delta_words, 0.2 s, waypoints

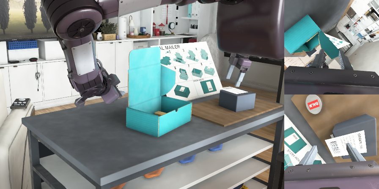R 439 339 1498, -20 97 15, 25 20 -95, 80. L -78 283 1088, 34 29 90, -55 -71 44, 40. Base. Camera 462, 1 27 96, 100 -2 0

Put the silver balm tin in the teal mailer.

R right 16 away 18 tipnear 2 cw 9 tipleft 1 L right 0 tipaway 0 B500500500
